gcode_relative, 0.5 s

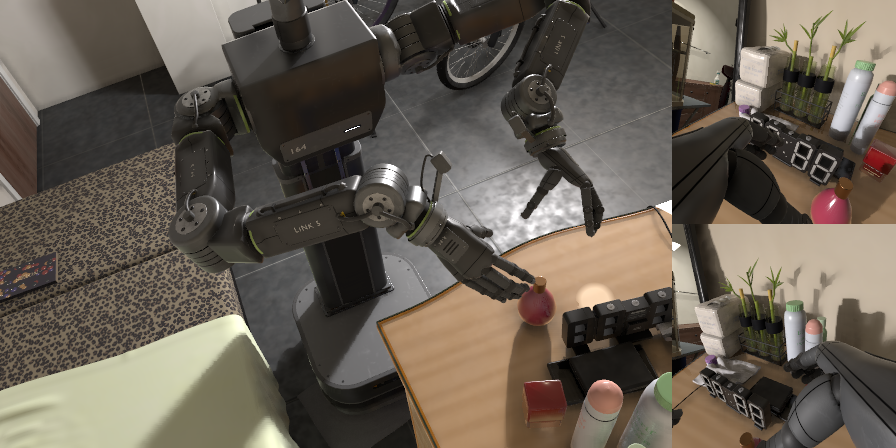R 596 127 212, -4 70 -71, 100 5 0, 81, tips 13 -10 103, 18 88 105, 3 89 106, -11 90 102, -24 88 86. L 530 259 143, 49 -55 -68, -74 -67 0, 81, tips 13 11 103, 18 -89 104, 3 -89 105, -11 -90 102, -24 -88 86. Camera 1034 -151 917, -65 9 -75, 33 93 -18

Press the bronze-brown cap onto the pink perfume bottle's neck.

T1 G91 G1 X0.4 Y0.1 Z-0.2
T2 G91 G1 X0.0 Y0.1 Z0.0
